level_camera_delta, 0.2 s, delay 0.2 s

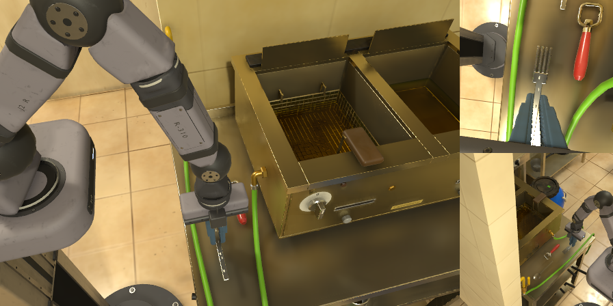R -41 720 372, 0 100 0, 98 0 22, 11. Camera 774, -1 75 66, 100 2 0

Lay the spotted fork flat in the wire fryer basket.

R515410524500500500489
